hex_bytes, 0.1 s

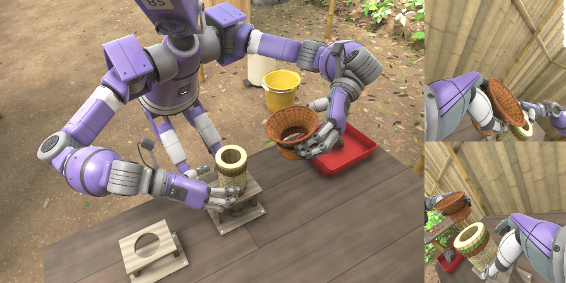R -38 563 426, 62 52 59, 69 0 -73, 89, tips 15 -5 124, 21 99 126, 4 99 125, -12 99 121. L 138 453 461, -89 44 -11, -12 0 99, 73, tips 14 -5 124, 21 -91 125, 4 -95 125, -13 -95 122. Base. Camera 1537, -7 71 70, 99 10 0

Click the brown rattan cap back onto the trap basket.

7F38048A18038227FD1BE80082D80080A7E28028007D38008007D880088C81790A7F589B800640800800800800800800800800800800800800800800800
